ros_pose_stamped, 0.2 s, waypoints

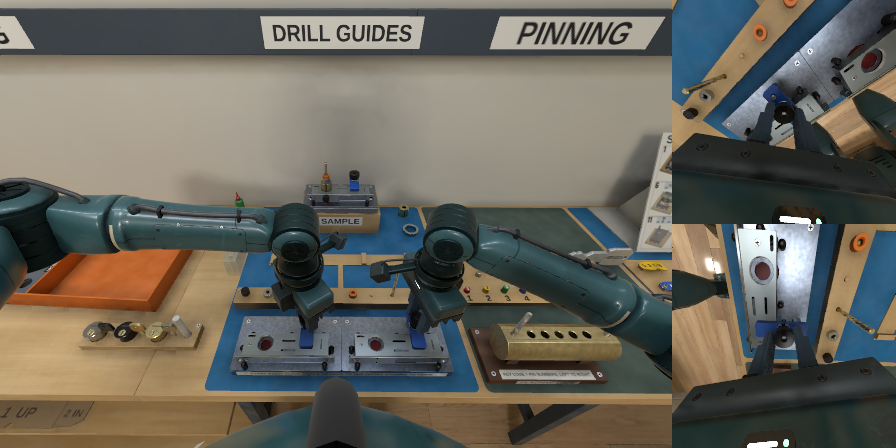R 377 -147 88, 0 1 -100, 97 26 0, 27. L 378 53 88, 0 0 -100, -82 -58 0, 26. Base. Head 0 41. Camera 114 0 545, 75 0 -66, 0 -100 0
right_pose: {position: {x: 0.3774, y: -0.1470, z: 0.0879}, orientation: {x: -0.608, y: -0.794, z: -0.002, w: 0.002}}
right_gripper: {position: 0.0269}
left_pose: {position: {x: 0.3781, y: 0.0534, z: 0.0879}, orientation: {x: -0.888, y: 0.459, z: 0.002, w: 0.001}}
left_gripper: {position: 0.0265}
base: {forward: 0.0000, left: 0.0000, turn_left: 0.000}
head: {pan: 0.001, tilt: 0.722}

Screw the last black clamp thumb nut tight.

right_pose: {position: {x: 0.3762, y: -0.1468, z: 0.0886}, orientation: {x: -0.607, y: -0.795, z: -0.002, w: 0.005}}
right_gripper: {position: 0.0165}
left_pose: {position: {x: 0.3787, y: 0.0533, z: 0.0889}, orientation: {x: -0.887, y: 0.461, z: 0.002, w: 0.001}}
left_gripper: {position: 0.0169}
base: {forward: 0.0002, left: -0.0001, turn_left: 0.000}
head: {pan: -0.001, tilt: 0.719}
